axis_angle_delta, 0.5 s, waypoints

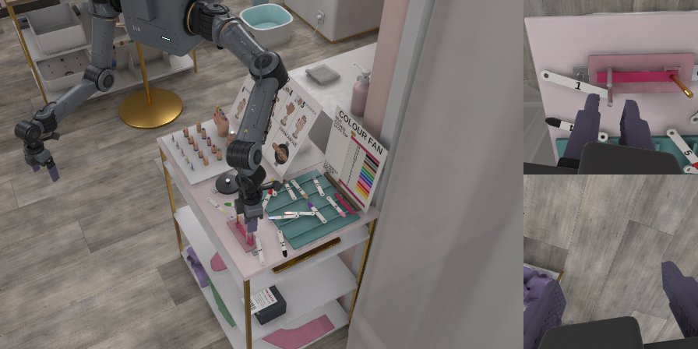R 526 -261 696, 0 0 -100, 0 -100 0, 94. L 465 633 875, 0 -2 -100, -67 -74 1, 23. Base. Camera 1297 1164 2097, -60 -36 -71, -51 86 0

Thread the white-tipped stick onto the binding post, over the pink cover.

right position: 0.0 0.0 0.0
left position: 1.4 2.5 -0.1; rotation: 0.00 -0.02 -1.00 45.9
base: 0.0 0.0 0.0
